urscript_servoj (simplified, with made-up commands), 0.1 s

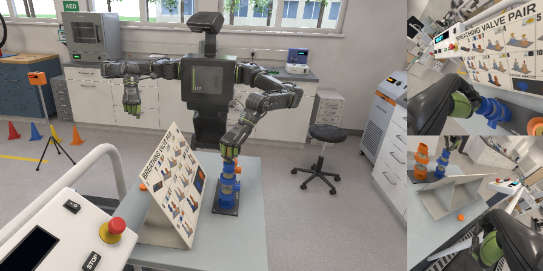R joints 83 77 -72 127 -102 66 -153, 421 -258 250, 1 -1 -100, 90 43 1, 0, tips 17 39 104, 20 54 107, 7 45 62, -10 43 55, -22 42 50. L joints 83 38 -76 73 86 -61 -8, 626 172 212, 1 0 -100, -76 65 0, 0, tips 15 -44 123, 22 -49 125, 6 -48 124, -10 -40 63, -22 -39 58. Torso joints 460. Base. Camera 1455 216 692, -89 -15 -43, -18 98 3
right: servoj([1.4549, 1.3432, -1.2653, 2.2217, -1.7740, 1.1533, -2.6644])
right: rq_move(255)
right: set_thumb([0.017, 0.039, 0.104])
right: set_index([0.020, 0.054, 0.107])
right: set_middle([0.007, 0.045, 0.062])
right: set_ring([-0.010, 0.043, 0.055])
right: set_little([-0.022, 0.042, 0.050])
left: servoj([1.4472, 0.6573, -1.3227, 1.2698, 1.5017, -1.0586, -0.1367])
left: rq_move(255)
left: set_thumb([0.015, -0.044, 0.123])
left: set_index([0.022, -0.049, 0.125])
left: set_middle([0.006, -0.048, 0.124])
left: set_ring([-0.010, -0.040, 0.063])
left: set_little([-0.022, -0.039, 0.058])
set_torso([0.460])
set_base([0.000, 0.000, 0.0000])

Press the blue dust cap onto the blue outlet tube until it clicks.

right: servoj([1.4545, 1.3376, -1.2663, 2.2153, -1.7744, 1.1544, -2.6659])
right: rq_move(254)
right: set_thumb([0.020, 0.057, 0.092])
right: set_index([0.024, 0.038, 0.094])
right: set_middle([0.007, 0.044, 0.066])
right: set_ring([-0.010, 0.042, 0.059])
right: set_little([-0.021, 0.041, 0.053])
left: servoj([1.4233, 0.6523, -1.3293, 1.2585, 1.4936, -1.0434, -0.1460])
left: set_thumb([0.023, -0.088, 0.091])
left: set_index([0.016, -0.025, 0.111])
left: set_middle([0.004, -0.026, 0.109])
left: set_ring([-0.010, -0.040, 0.061])
left: set_little([-0.020, -0.039, 0.056])
